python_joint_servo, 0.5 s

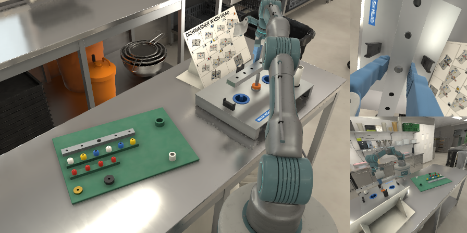R joints 31 61 37 3 80 39, 690 -387 202, 5 3 -100, 94 33 6, 44. Torso joints 278. Base. Camera -410 522 1041, 69 -32 -64, -42 -91 1
arm.servo_j([0.549, 1.064, 0.644, 0.054, 1.398, 0.674])
arm.gripper.move(0.044)
torso.move(0.278)
base.move(0.000, 0.000, 0.000)

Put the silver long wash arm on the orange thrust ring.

arm.servo_j([0.544, 1.060, 0.710, 0.056, 1.329, 0.676])
arm.gripper.move(0.034)
